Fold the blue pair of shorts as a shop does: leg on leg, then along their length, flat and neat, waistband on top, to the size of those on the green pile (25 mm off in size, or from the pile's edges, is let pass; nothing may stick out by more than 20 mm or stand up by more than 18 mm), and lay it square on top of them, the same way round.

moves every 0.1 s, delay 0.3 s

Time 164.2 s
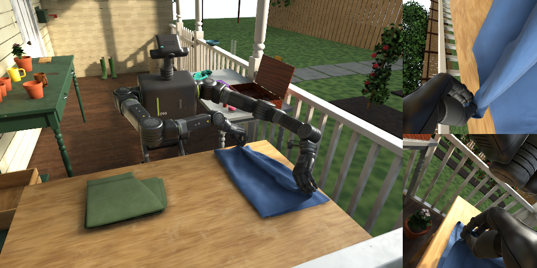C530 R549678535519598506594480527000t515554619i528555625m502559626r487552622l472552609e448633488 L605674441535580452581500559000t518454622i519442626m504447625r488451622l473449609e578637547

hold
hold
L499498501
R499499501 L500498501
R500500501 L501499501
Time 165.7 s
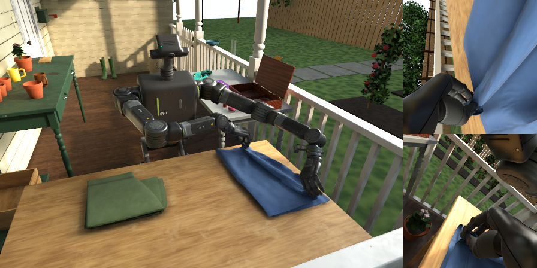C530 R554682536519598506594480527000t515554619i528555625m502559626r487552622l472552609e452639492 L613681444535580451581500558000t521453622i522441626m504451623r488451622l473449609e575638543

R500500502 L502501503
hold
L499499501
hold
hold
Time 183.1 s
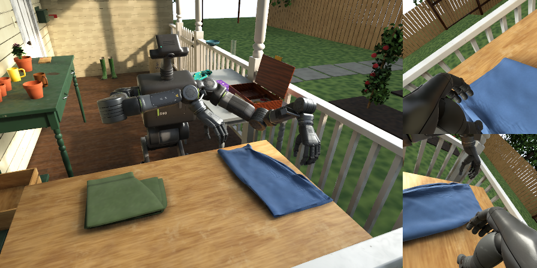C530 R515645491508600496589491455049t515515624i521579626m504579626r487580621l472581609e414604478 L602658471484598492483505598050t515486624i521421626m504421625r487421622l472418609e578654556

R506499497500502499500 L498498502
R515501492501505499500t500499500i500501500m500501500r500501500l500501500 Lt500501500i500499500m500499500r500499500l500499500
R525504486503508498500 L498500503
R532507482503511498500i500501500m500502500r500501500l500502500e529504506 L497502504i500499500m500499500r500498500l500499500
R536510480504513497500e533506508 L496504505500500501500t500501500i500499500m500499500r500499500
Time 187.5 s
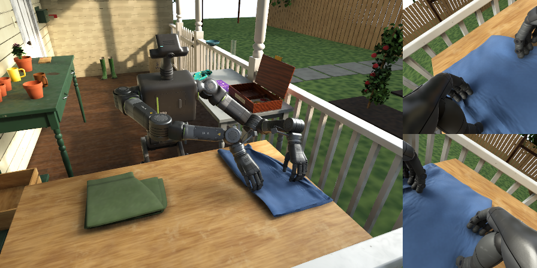C530 R556685466520598503544494410055t515512625i521582626m504582625r487583621l472585609e456632494 L597685480482598492483505598056t514489624i521418626m504418625r488418622l472415609e574671571

Rt500505499i500497500m500499500r500494500l501494500 L498503501t501491500i500504500r500506500l500506500
Rt501518497i499490499m500495499 Lt502482497i499509499m500505499
R499503501t502529494i499485498m500492499r500494500l500495500 Lt502474495i499512498m500507499r500505500l500504500
Rt501526494i499485498m500491499r500494500l500496500 L499502500i500511498m500508499r500506500l500505500
Rt500513497i500491499m500491500r500492500l500493500 Lt500491498m500507499r500508500l500507500
Rt499501500m500493500r500492500l500493500 L498502501t500500501i500502500m500506500r500508500l500507500
Rt499494502i500501500m500497500r500496500l500497500 Lt499506502i500499501m500502500r500505500l500502500
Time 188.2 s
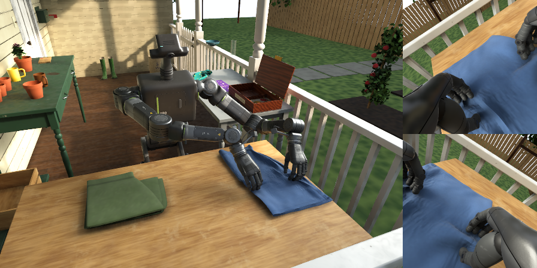C530 R556685466520598503544494410021t517535621i520568624m504576624r487576621l473577609e456632494 L597686479482598492483505598024t516466621i520431624m504424624r488423622l472423609e574671571

Rt499487503i500506501m500501501r500502500l500503500 Lt499511503i500494502m500498501r499500500l501497500
Rt499483504i500510502m500504502r500505500l500506500 Lt499514502i500492501m500496501r500497500l501494500
Rt499486503m500504502r500506500 Lt499513502i500494501m500496501r500497500
Rt499489502i501507501m500504502r500505500l500503500 Lt500511501m500496501r500497500
Rt500492500i501505500m499504501 L499503501t500510501
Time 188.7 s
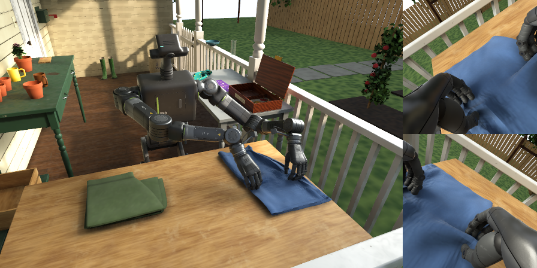C530 R556685466520598503544494410029t516527623i521570625m504572624r487572621l473575609e456632494 L597685479483598492483506598031t515473623i521428625m504427625r488426621l473425609e574671572

Rm499505502 Lt500509501m500497501
Rt500494500r500499500 Lt500509501
Rt499496500m500505502 Lt500509501
Rt499501500i500498500m500501501r500498500l500498500 Lt500503501i500502500m500501501r500501501l500502500
R499503500t500507500i499497500m500500501r500494500l500495500 Lt500495500i500504500m500501500r500506500l500506500
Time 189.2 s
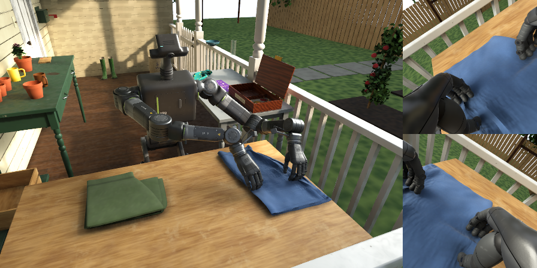C530 R556685467520598503544494410044t515516624i521578626m504574625r487577621l473578609e456632494 L597685479482598492483505598040t515480624i521425626m504425625r488424621l473423609e574671572

Rt501521496i499490498m500496499 Lt501486498i500508499m500503499
Rt503533490i499483496m500492498r500495500l500496500 Lt501480496i500510498m500505499r500506500l500505500
Rt503533488i500481495m500490498r500496500l500496500 L499503501t501482496i500509498m500506499r500506500l500504500
Rt502519493i500488497m500491499r500495500l500495500 Lt500490498m500506500r500507500l500504500
R499502502t500504500i500495500r500494500l500494500 Lt500498500r500507500l500505500
Rt499499502i500496500m500496501r500494500l500495500 Lt499502501m500504500r500507500l500505500
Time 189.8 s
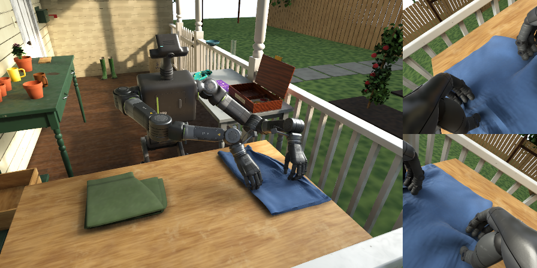C530 R556685466520598503544494410019t516534621i521568624m504570623r488571621l473573609e456632494 L597686479482598492483505598025t516470623i521433625m504428625r488428621l473428609e574671571

Rt499497502i500496500m500496501r500494500l500495500 Lt499501501i500501501r500502500
Rt499496502i500498500r500495500l500496500 L499504502t500498499i500502500m500503499r500502499l500503500
R499503502t499498501i500498500r500496500l500497500 Lt500495498i500504499m500504499r500502499
Rt500503500i500496499m500496500r500497500l500498500 Lt501488496i500507498m500506499l500502500
Rt500507498i500494499m500496500 Lt501486495i500508498m500507499
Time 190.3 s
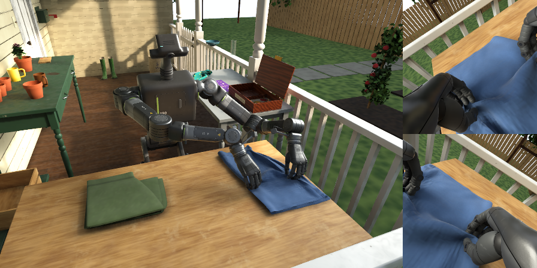C530 R556685466520598503544494410004t517543620i521561624m504563624r487563622l472564609e456632494 L597685479483598491483506598012t516463622i521438624m504434625r488434622l473436609e574671572

Rt502518492i499489496m500492498r500497500l500499500 Lt502477489i499513496m500509497r500503499
Rt502522489i499485495m501490498l500498500 Lt502477488i499515495m501510497r500503499l500502500
R499503502t503524487i499484494m501490497r500497500 Lt503476487i499516494m501509497l500503500
Rt503525486i499483493m501489496l500498500 Li500517493l500503500
R499503502t503525486i499482493m500489496r500497500l500498500 Lt503476486i499518492m500508497l500503500
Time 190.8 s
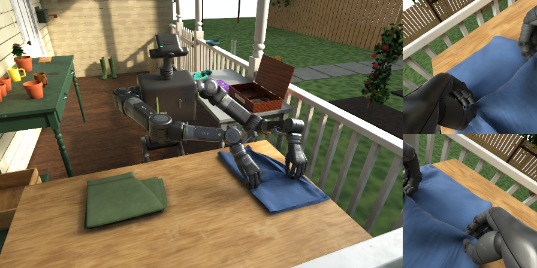C530 R556685466520598503544494410002t517543620i521560624m504561624r487560622l472561609e456632494 L597686479483598491483506598000t517455620i521442624m504440623r488435620l473438610e574671572

Lt503475486i499519492m500509497r500502500l500503500
Rt503526486i500481493l500498500 L498503501
Ri500480492m501489496r500498499
Rm501488496r500498499l500498500 Lt503475486i499520492r500502500l500502500
Rt503527485r500498499 Lm500509496
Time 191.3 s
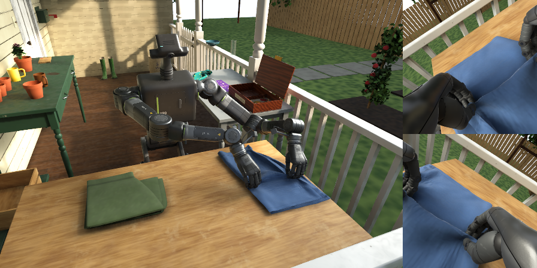C530 R556685466520598503544494410001t517544620i520560624m504559624r487557622l472558609e456632494 L597686479482598491483506598000t517454620i520442624m504442624r488437620l472442610e574671572

Rr500498500 Lt503474485m500510496
R498503502i502479492 Li498521491r500502500
Rm501488495
Rl501499500 Ll500501499
Rt502528484m500487495r500498500 Lt502473484m501510496r500502500
Li497521491
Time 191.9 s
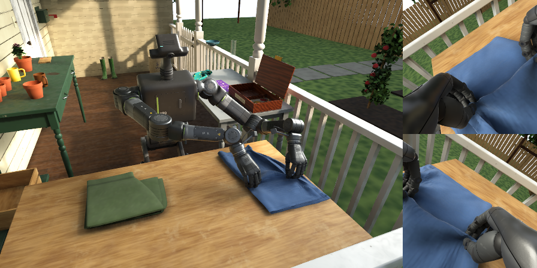C530 R556685466520598503544494410000t518544621i523560625m504559625r487554622l472556609e456632494 L597686479482598491483506598000t518454621i523442625m504442624r488439620l472444610e574671572

Ri495479491l500499500 Ll500501500
R499503502m501487495 Lr500502500
Ri497478491 Li501522490
Rt504528484
Rt503529484 Lr500502500
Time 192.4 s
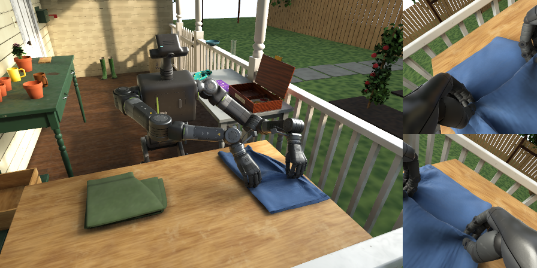C530 R556685466520598503544494410000t516544621i519560625m504558625r487553622l473555609e456632494 L597685479482598491483506598000t516454620i517441625m504443624r488440620l472445609e574671572

Rr500499500l500499500 Lm500510496
Rt501530483m500487494 Li493520491r500502500
Lt502474485r500503499
Ll500501500
R499503502 L499503502t503473485i493520491
R499501502 L499501502i493521491m501511496
R499498501 L500498502t503473484i494522490
R499493501 L500494501m501512495l500501500
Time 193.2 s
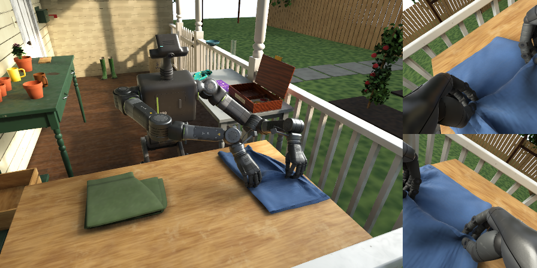C530 R556685466520598503544494410000t520544622i526559626m504558625r487552622l472553609e456632494 L597686479482598491483506598000t518453620i527443625m504443624r488442620l472446609e574671572

R498488501501501500500 L499489501i498525489
R498485501r500499500 L499485502
R498484502501500500500i493478490 L499483502500499500500t506473484r500501500
R498483502 L499482502m502512494l500501500
R498483501 L499483501499500500500
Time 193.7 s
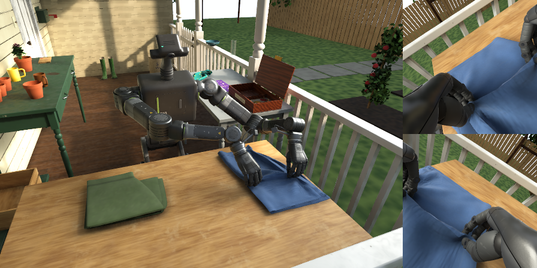C530 R556683466519598504543495410000t520544622i526559626m504557625r487552622l472553609e456631493 L597684479482598492483504598000t514451620i520441626m503443626r488444620l473447609e575670571

R498483501499500500500i490481492m501487494l500499500 L499483501r500501500
R498484501t502531482 L499483502499500500500
R497484501t502531482r500499499 L499483502
R497484502499500499500i492480491 L499484502499500500500r500501500
R498484502m500487494 L499484502
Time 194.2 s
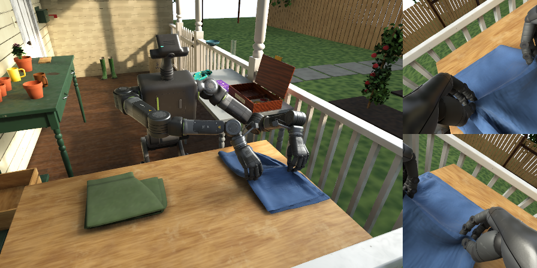C530 R556674467519598504543495410000t518544622i529557625m504557625r487551622l472553609e455626493 L597675480482598491483505598000t516451621i524442626m504444625r488445620l473448609e577666570

R498484501t502532482i491480491r500499500 L499484502499500499500
R497485502499500500500l500499500e501490501 L498485503499500499500r500501500
R497486502t502533481m502486493e501490501 L498486503499500500500
R497489502r500499500 L499488502
R498492501m503485493l500499500 L500492501r500501500
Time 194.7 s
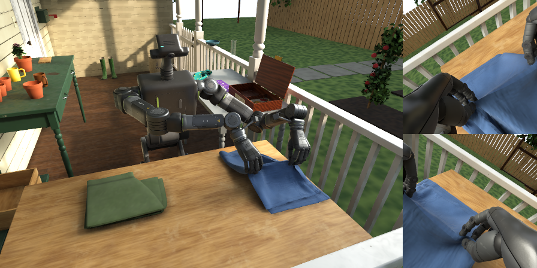C530 R555667467520598503543493410000t518543622i530555625m503557626r487550621l472552609e454623492 L598668481482598490483507598000t517451621i524442626m505444625r488446620l473448609e578664569

L499496501
hold
L499498501r500501500
hold
hold
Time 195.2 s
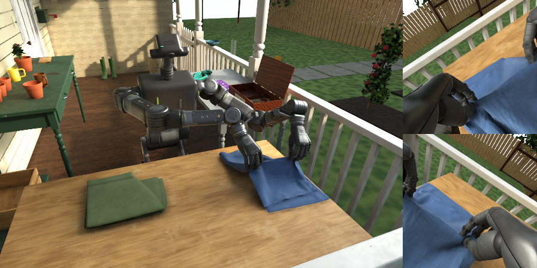C530 R555663468520598502543493410000t516546621i530554625m506557627r487549621l472551609e454620492 L597663481482598489483508598000t517451621i524442626m505444625r488447620l473448609e579662568

Lr500501500
hold
R498500500 L499500501
R498502500 L499502501r500501500
R498506500 L500506501
R498509500 L500509501r500501500
R498511500501500500500 L500511501501500500500r500501500
R498512500 L500512500
R499513500501500500500 L500513500501500500500r500501500
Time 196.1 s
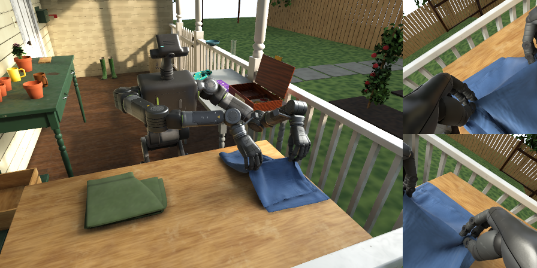C530 R555665468520598502543493410000t516546621i530554625m506557627r487549621l472551609e454621492 L598665481482598489483508598000t517451621i524442626m505444625r488449620l473448609e578664569

R499513500501500500500 L500513500501500500500r500501500
R498513500501500501500 L500513500501500500500
R498513499501500501500 L500513500501500500500r500501500
R498513499 L500513500
R498513499 L500513500501500500500r500501500
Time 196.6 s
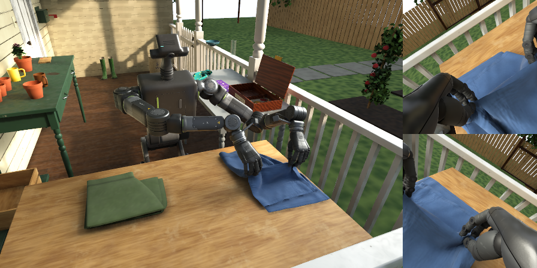C530 R555672467520598503543494410000t516546621i530554625m506557627r487549621l472551609e455626492 L598672481482598491483506598000t517451621i524442626m505444625r488451620l473448609e577666570

R498513500 L500513499r500501500
R499514500 L500513499
R499513499e502505503 L500513499r500501500
R499512499 L500512500r500501500
R498510500 L500510500
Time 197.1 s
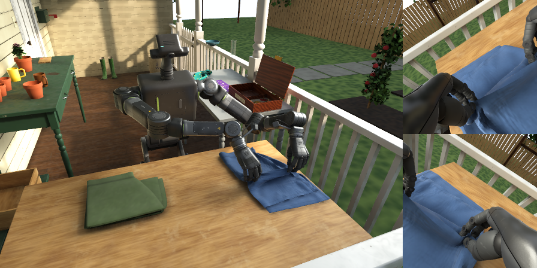C530 R555679467519598504543496410000t517546621i530554625m506557627r487549621l472551609e455630493 L598679480481598492483504598000t517451621i524442626m505444625r488452620l473448609e576668571

R498508501 L500507500r500501500
R498505500 L500504500r500501500
hold
Lr500502499
hold
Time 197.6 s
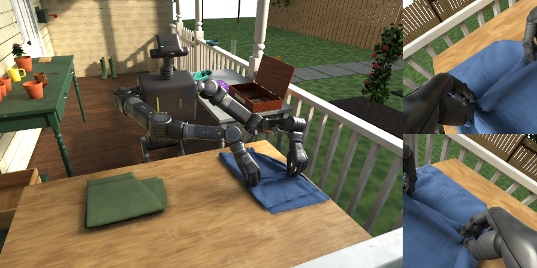C530 R555684466519598504543495410000t517547621i530554625m506557627r487549621l472551609e456631494 L598684480481598492483505598000t517451621i524442626m505444625r488453620l473448609e575670572

hold
R499499500500500500500 L499499500500500500500r500500501
hold
Lr500498501
R498500501 Lr500497501
R499498501 L499498501
R499499500 Lr500501500
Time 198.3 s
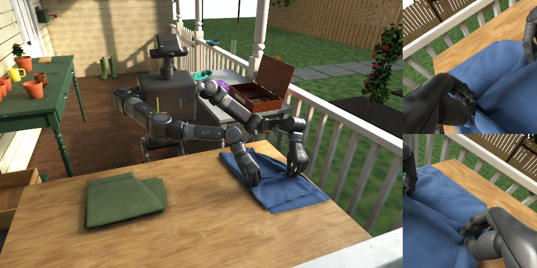C530 R556684466519598504543495410000t516546621i530554625m506557627r487549621l472551609e456631494 L598684480481598492483505598000t517451621i524442626m505444625r488455620l473448609e575670571

L499499500r500503499
Lr500502499
R498499501 Lr500499500
Lr500497501
Rt504529482i490483492 Lr500498501
R498501501t502521489i490487494m499488494r500502500l500502500 L499501501t502481490i496519492m500508496r500497501l500498500
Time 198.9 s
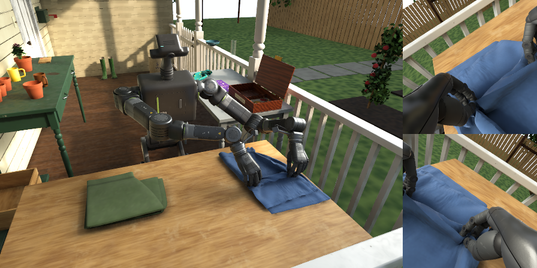C530 R556683466519598504543495410000t516546621i530554625m506557627r487549621l472551609e456631494 L598684480481598492483505598000t517451621i524442626m505444625r488454620l473448609e575670571

R497503501501500500500t500504498i491495498m498495497r500506500l500505500 L499502502t500498499i497509496m500503498r500493501l499495500
R497503501t499491503i494500500m499500499r500508500l500509500 Lt499511503i497502499m500499500r500492500l500494500
R497502500t500489503i497499499l501505500 L500501501t499513504i497501499m500498500r500492500l500494500
Rt500488503i497498499m501501499l500504500 Lt498515504i498503499
Rt499490502i497499499m500502499r500503500l500503500 Lt497515503i499500499m500497500r500495501l500496500
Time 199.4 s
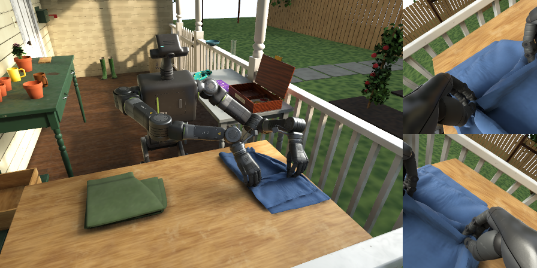C530 R556684466519598505543496410000t515545622i523559626m503557626r487554621l472556609e456632494 L598684480481598492483505598000t517452621i523440626m504444625r488447621l472444609e575670572

Rt499490502i497500499m500505500r500504500l500505500 Lt497515502i499498499m500497500l500496500
R498499500t498492501 L499499501t496514502r500497500
R498498500t499492500i499503499m500509501r500505500l500505500 L499499501t496515501i500495500m500496500r500495500l500495500
R498497500t499495499i499501499m500507501r500502500l500502500 L499498501t496513501i501496501m500496500
R498496500t499492499i499505499m501511501r500505500l500505500 L499498501t496514501i501494501m500494500r500494500l500495500
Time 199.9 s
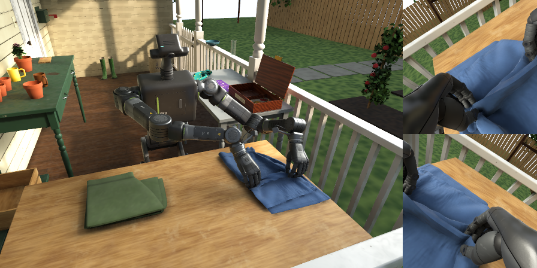C530 R556684466519598505543496410015t515530625i520561626m504558624r487560621l473563609e456632494 L598684480481598492483505598012t517467624i520440625m504440625r488440622l473438609e575670571

R498496500t499495499 L499496501
R498495501t499493499i500506499m501512501r500506500l500506500 L498495501t497509499i500495500m500494500r500495500l500495500
R499495501i500504499m500510501 L498495500t498505499m500496500
R499494501t500499500i500503499 L498494500t499502499
R499494502t501509499i500498500m500499500r500498500l500498500 L499494500t501498500i500501500m500501500r500501500l500501500
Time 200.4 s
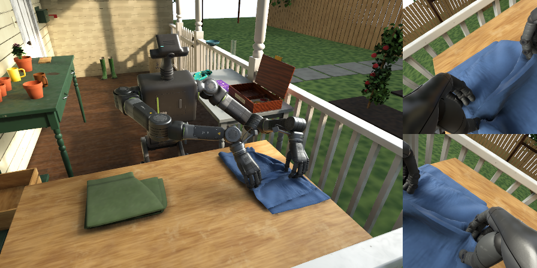C530 R555683466519598505543496410032t514522624i520569625m505569624r487567621l473569609e455631493 L598683480481598492483504598034t514483625i521433626m504433625r488433621l473431609e575669571

R499493502t503523496i500490499m500492499 L499493500t502488499i500505499m500503499r500507500l500506500
R499492501t504535488i500482496m500488497 L499492500t503478497i500510498m500505499
R498488502t504532487i500482495m500489497r500499500l500499500 L499488500500500499500t503471493i499513496m500506498
R497483504499499501500t499484505i501506503m500503502r500503500l500503500 L499484498500500498500t500502501i500497501m500499501r500495500l500495500
R497476506499498502500t498473508i501511503m500507503 L499477496501499498500t499511503i500490502m500495501r500493500
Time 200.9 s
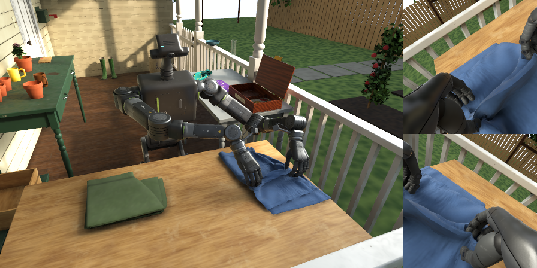C530 R555680466519598505543496410009t516541620i520563623m504566624r487567621l472569609e455630493 L598681479481598492483505598024t515474624i521436625m504434625r488436622l473434609e576668571

R496473509499497502500t498469507i501512503m500508503 L499474495501499497500
R495480513498493502500t499488502i500505501m500504501r500502500l500502500 L500481493
R494491516498489502500t500499500i500499500m500501500l500501500e494493495 L499492492501500497500
R495497520498486502500t500503499i500499499m500501499r500502500l500502500e494496495 L498498490
R496498525498484502500t500501499i500500499r500502500l500502500e494498495 L498499489501500498500
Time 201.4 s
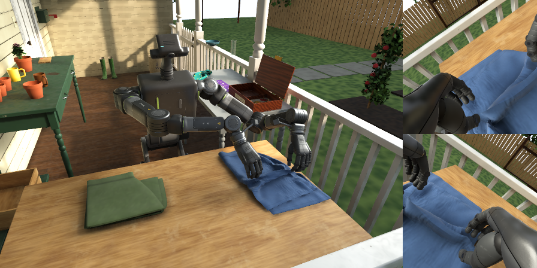C530 R554670470516599504548495413037t515519625i521572626m504571626r487570621l472572609e454625492 L599671477485599493482505598029t515475625i521431625m504431625r488431622l473429609e577664566

R497499530498483502500t500499500i500502500m500502500r500503500l500503500e495500496 L498499488501500498500
R498499533498484502500t500497500i500503500m500503500r500503500l500503500 L497499487501500497500
R498499535498484503500i500503500 L497498487
R498499537498484503500t500498500i500503500m500502500r500502500l500502500 L496499487501500498500
R499500538499484502500t500498500m500502500r500502500l500502500 L496500487501500498500
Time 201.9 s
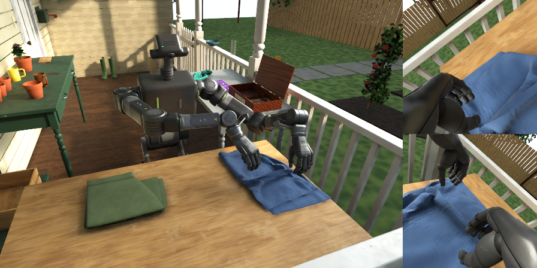C530 R553670483511599504570495429037t515521624i521572625m504573625r487574621l472575609e451623489 L598671471489599495482503598030t514476625i521431625m504431625r488430622l473429609e576662560

R500500538499484502500t500497500i500503500m500503500r500503500l500503500e505499504 L496500486501500497500
R500500537499484502500e506498505 L496500487
R500499536498484502500t500498500i500502500m500502500r500502500l500502500 L496500487500500498500
R500500534498484502500t500498500i500502500r500502500l500502500 L496501489501500497500
R500500530498485502500t500498500i500502500m500502500r500502500l500502500 L496502489
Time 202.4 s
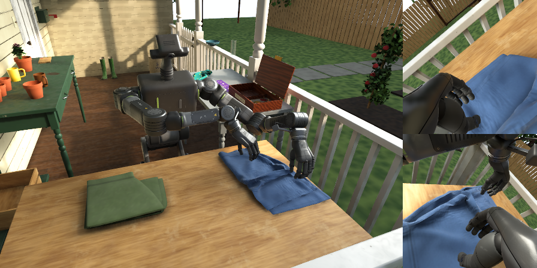C530 R554670502506600503588496452045t515517624i521577625m504577625r487577621l472579610e452623490 L597672464493600497483502598030t514476625i521431625m504431625r488430622l473429609e574660554

R500501526499486502500t500498500 L497501490501500498500
R500504522499488501500 L497504492
R500514518 L497513494500500499500
R500523515500498500500e507510506 L498521496
R500524511e506511505 L498521497
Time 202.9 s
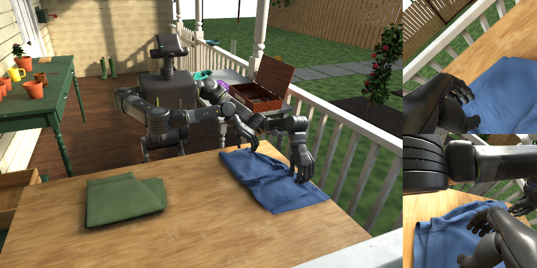C530 R554672517502600501597499477049t515515624i521579625m504579625r487579621l472581610e456624493 L596674458496600499483501598030t514476625i521431625m504431625r488430622l473429609e572658549

R500518507e504515504 L498515498
R499509503500500500500e502513503 L498507499
hold
L499499501
hold
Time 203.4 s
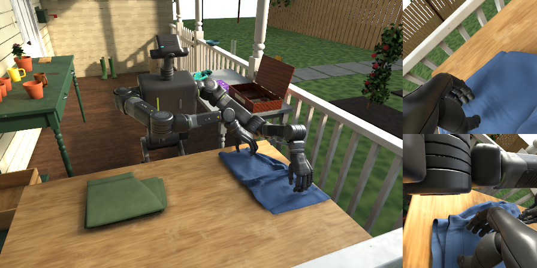C530 R555682522501600501598499479050t515514624i521579625m504579625r487579621l472581610e457630495 L595683456496600498483501598030t514476625i521431625m504431625r488430622l473429609e570662550

hold
hold
L499499501
L498501501
L498502501
L499503500
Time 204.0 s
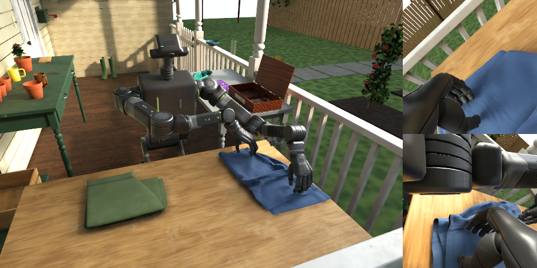C530 R555682522501600501598499479050t515514624i521579625m504579625r487579621l472581610e457630495 L595683457496600498483501598030t514476625i521431625m504431625r488430622l473429609e570662550

L499502500
L499503501
L498503501
L499503501
L499503500t501500500
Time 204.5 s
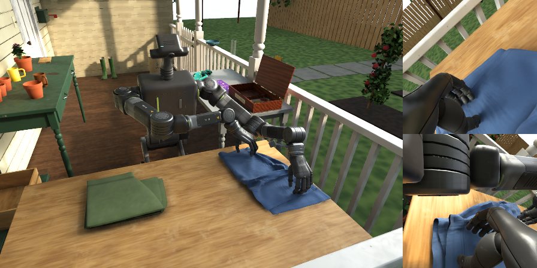C530 R555681522501600501598499479050t515514624i521579625m504579625r487579621l472581610e457630495 L595685456496600498483501598030t514476625i521431625m504431625r488430622l473429609e570662550

L498503500
hold
L499504501i500499500
Lm500500501
hold
hold
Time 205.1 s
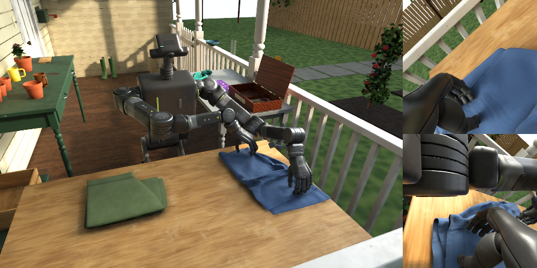C530 R555681522501600501598499479050t515514624i521579625m504579625r487579621l472581610e457630495 L595686456496600498483501598030t515476625i521431625m504431625r488430622l473429609e570663550

R499501500 Li501499500
R499503500
R499505500 Lt501500499m500499500
R499506501 L498504501
R499506501 Li500499501
R499503501
R499501500 Lt501499501
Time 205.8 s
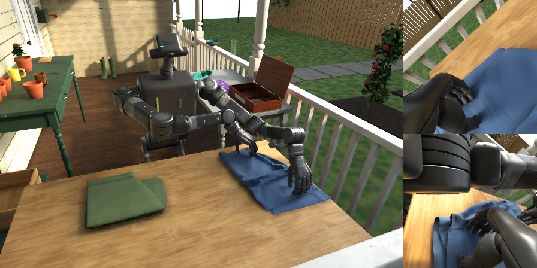C530 R555683521501600501598499479050t515514624i521579625m504579625r487579621l472581610e457631495 L595686456496600498483501598030t515476624i522431625m504431625r488430622l473429609e570663550

R499501500 Lm500499501
Li499499500
hold
R499500502
R498500504 Lt502499500i500499500m499499501
